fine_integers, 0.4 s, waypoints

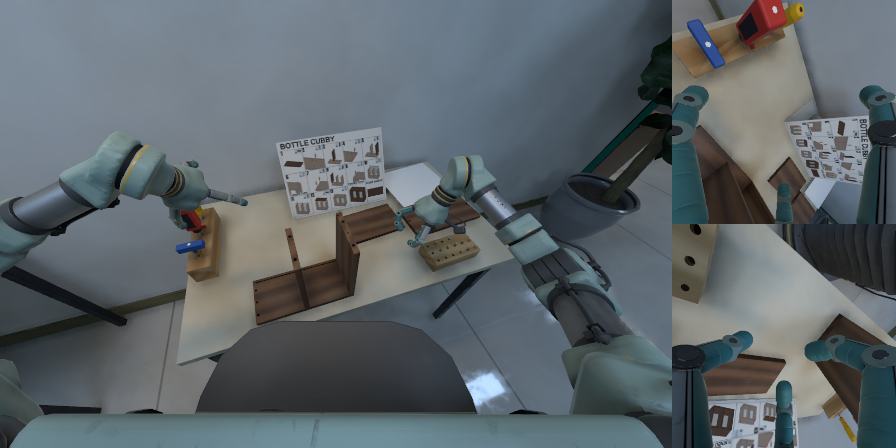R 527 -221 141, -12 37 -92, -30 87 39, 56, tips 0 -45 145, 27 16 134, -28 16 135. L 520 322 310, 60 10 -79, 71 38 59, 142, tips 0 89 143, 77 -44 143, -77 -44 143. Base. Head 0 49. Camera 104 1 688, 66 0 -76, 0 -100 0
52689,-22120,14132,4939,-29827,-6126,5631,0,-4472,14541,2716,1551,13377,-2812,1624,13461,51957,32210,30972,14048,21842,5955,14210,0,8853,14319,7654,-4419,14297,-7662,-4391,14303,0,0,0,14,8515

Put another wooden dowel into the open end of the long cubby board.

54675,-28269,11382,5199,-30444,-3470,3068,0,-2668,13315,1770,1005,13252,-1774,1025,13305,51953,32216,30975,14046,21843,5951,14210,0,8857,14317,7604,-4454,14272,-7631,-4471,14361,2,6,3,21,8514
